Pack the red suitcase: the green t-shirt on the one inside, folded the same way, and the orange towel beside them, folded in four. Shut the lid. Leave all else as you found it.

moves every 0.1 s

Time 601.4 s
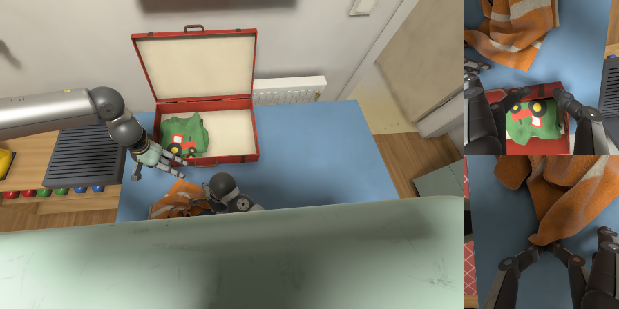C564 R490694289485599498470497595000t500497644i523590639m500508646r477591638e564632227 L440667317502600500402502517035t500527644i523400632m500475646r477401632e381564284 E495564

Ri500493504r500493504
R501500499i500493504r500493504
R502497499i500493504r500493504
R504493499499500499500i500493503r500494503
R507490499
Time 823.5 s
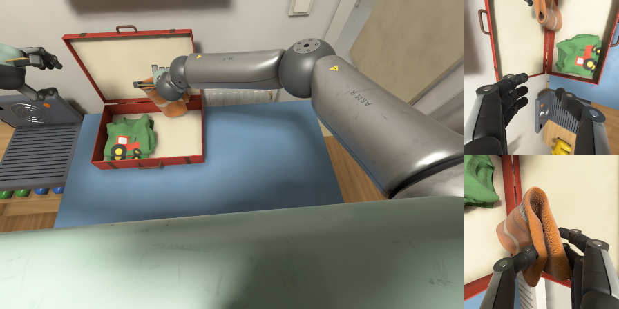C564 R443641388463563568494425566008t500492644i523533647m500518646r477517647e540566321 L386599350504582557503557418045t500532645i523469647m500469647r477470647e361538238 E495564

hold
hold
hold
hold
hold
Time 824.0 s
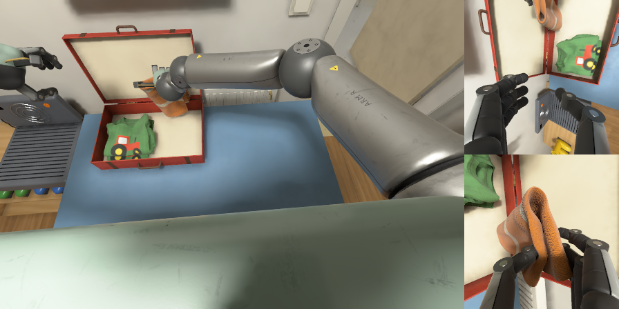C564 R443641388463563568494425566008t500492644i523533647m500518646r477517647e540566321 L386599350504582557503557418045t500532645i523469647m500469647r477470647e361538238 E495564

hold
hold
hold
hold
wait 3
R501503497
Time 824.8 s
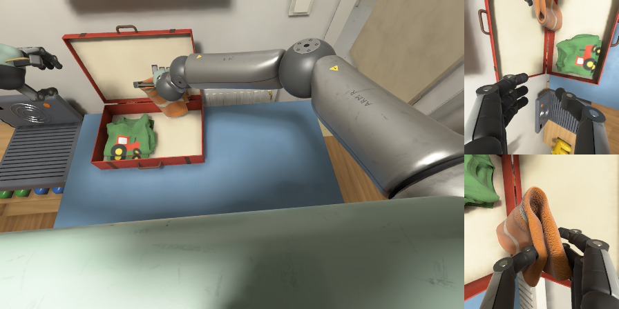C564 R443641388463563568494425566008t500492644i523533647m500518646r477517647e540566321 L386599350504582557503557418045t500532645i523469647m500469647r477470647e361538238 E495564

R502508496
R503510494
R503510493
R503508491
R504507488
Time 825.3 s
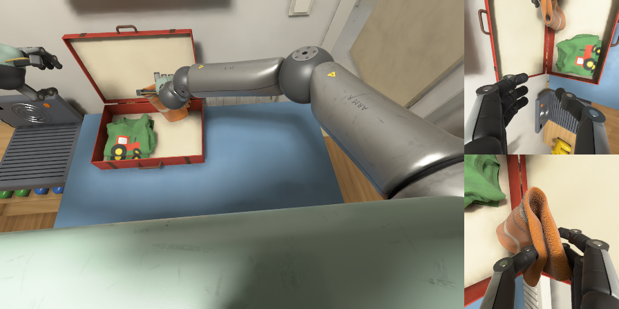C564 R443647384463563568494425566008t500492644i523533647m500518646r477517647e541569320 L386599350504582557503557418045t500532645i523469647m500469647r477470647e361538238 E495564

R505506483e504502500
R506506480e505501501
R505505480
R505506481
R505507482
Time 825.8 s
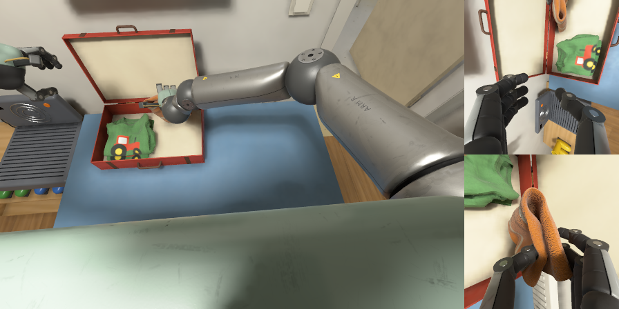C564 R446651375463563568494425566008t500492644i523533647m500518646r477517647e544571321 L386599350504582557503557418045t500532645i523469647m500469647r477470647e361538238 E495564

R504508483
R504506486
R504506487
R503506489e499501499
R503505491
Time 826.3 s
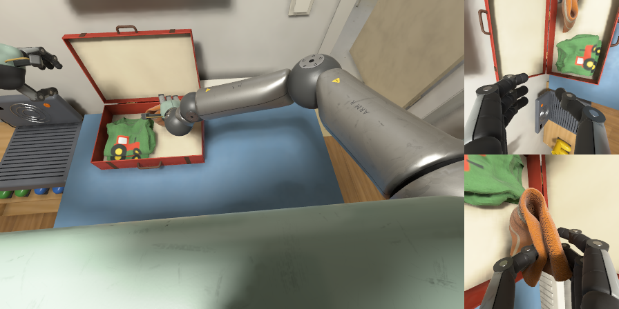C564 R447655368463563568494425566008t500492644i523533647m500518646r477517647e546573321 L386599351504582557503557418045t500532645i523469647m500469647r477470647e361539238 E495564

R502501495
hold
hold
R501499499
hold
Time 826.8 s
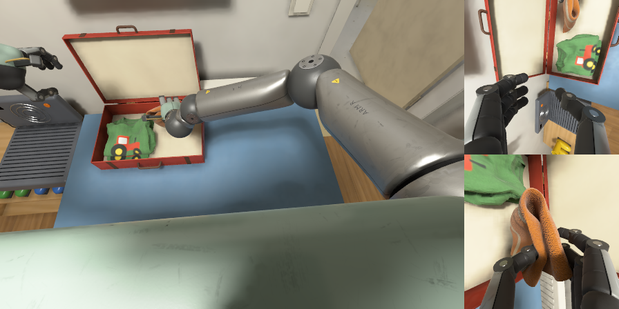C564 R447655367463563568494425566008t500492644i523533647m500518646r477517647e546573320 L386599351504582557503557418045t500532645i523469647m500469647r477470647e361538238 E495564

hold
hold
hold
hold
hold
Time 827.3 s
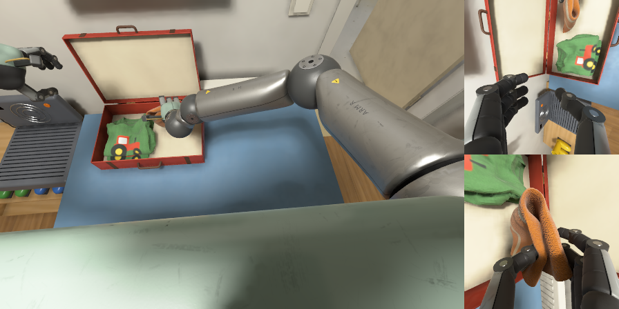C564 R447656367463563568494425566008t500492644i523533647m500518646r477517647e546573320 L386599351504582557503557418045t500532645i523469647m500469647r477470647e361538238 E495564

hold
hold
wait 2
R502501495
R503504492
R504507489501500499500
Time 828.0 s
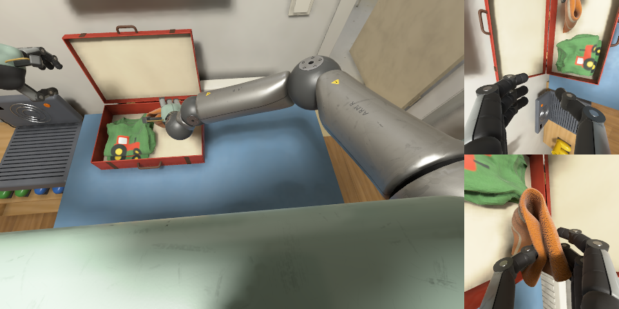C564 R448657366463563568494425566008t500492644i523533647m500518646r477517647e546574320 L386599351504582557503557418045t500532645i523469647m500469647r477470647e361538238 E495564

R505507489501501499500
R505509487501501499500
R505511487501501498500
R504513486500501498500
R504513488501501498500e492507495
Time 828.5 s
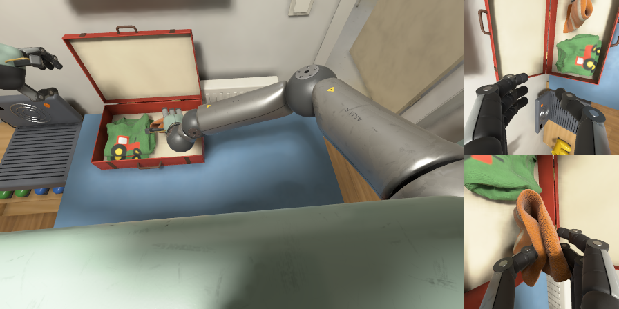C564 R450663360466563569493425565008t500492644i523533647m500518646r477517647e545578319 L386599351504582557503557418045t500532645i523469647m500469647r477470647e361538238 E495564

R505514488501502497500e491507495
R505514489501502497500
R504513491501502497500
R504511492501502497500
R503511493500502498500
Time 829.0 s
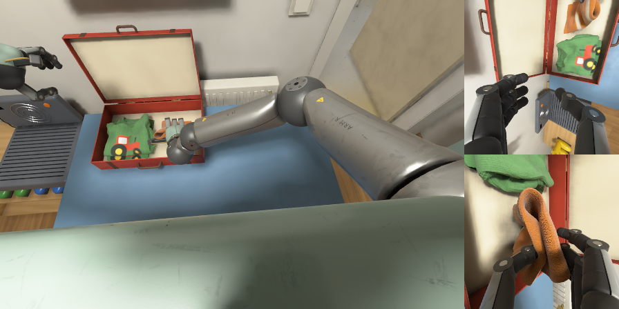C564 R452670354472564572491424564008t500492644i523533647m500518646r477517647e542583316 L386599351504582557503557418045t500532645i523469647m500469647r477470647e361538238 E495564

R503508495
R503504497501501499500
hold
R501499499500500500500
hold
hold
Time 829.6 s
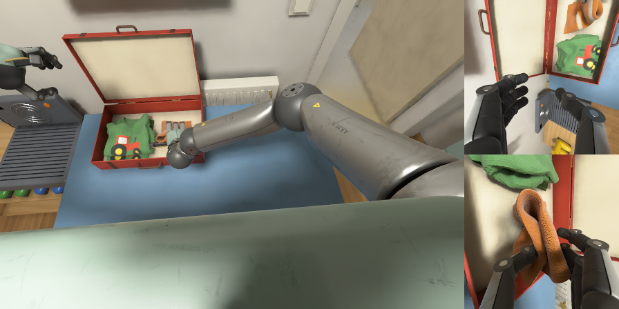C564 R452673353474564572491424564008t500492644i523533647m500518646r477517647e541585315 L386599351504582557503557418045t500532645i523469647m500469647r477470647e361538238 E495564

R501502500500500499500
R501506500499501499500
R501509500499501498500
R502510500499501498500
R502511501498502498500
